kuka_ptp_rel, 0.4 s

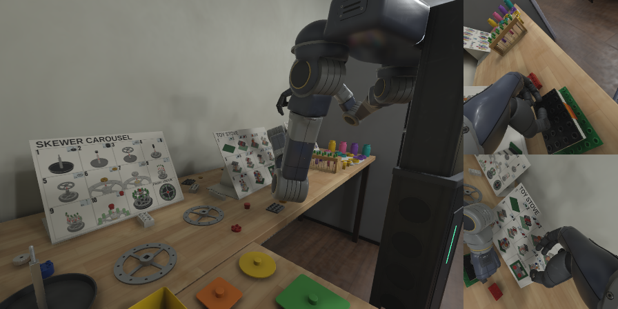R joints 36 74 -49 106 75 -97 10, 456 -96 354, 0 0 -100, 68 74 0, 38, tips 15 20 125, 24 73 126, 6 73 126, -10 40 66, -22 39 59. L joints -5 13 -28 96 31 -80 -41, 375 -58 58, 0 1 -100, -22 98 1, 6, tips 17 -30 107, 18 -59 108, 6 -43 74, -10 -40 66, -21 -39 60. Torso joints 631. Base. Camera -285 678 373, 83 -52 -21, -53 -85 2

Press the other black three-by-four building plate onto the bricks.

R: GRIP(38.1)
L: PTP_REL {A1 0.08, A2 -0.35, A3 0.01, A4 -0.07, A5 -0.09, A6 0.28, A7 -0.29}
L: GRIP(0.5)
L: SET_thumb({thumb_x 0.2, thumb_y -4.7, thumb_z 0.1})
L: SET_index({index_x 0.5, index_y 4.5, index_z 0.1})
